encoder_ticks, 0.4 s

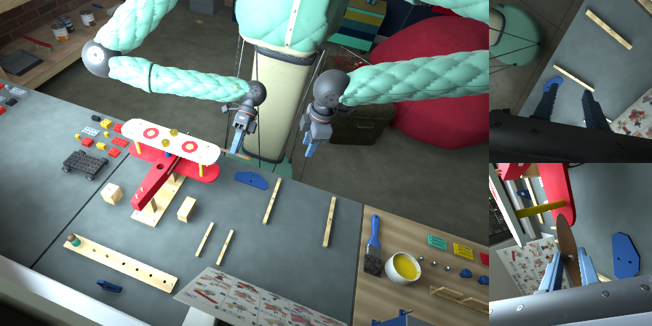R joints 54 30 -109 131 -9 -102 15, 494 -1 139, 80 1 -60, -60 0 -80, 24. L joints 102 56 -127 138 -106 67 -166, 491 225 263, 0 0 -100, 94 35 0, 39. Torso joints 840. Base. Camera 1080 187 854, -60 -15 -78, -35 93 9
2663,2388,803,3538,1944,892,2221,24,3213,2683,602,3623,839,2811,162,39,840,0,0,2048

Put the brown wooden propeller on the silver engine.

2567,2498,725,3556,1570,872,2219,0,3214,2683,603,3623,840,2812,162,39,839,0,0,2048
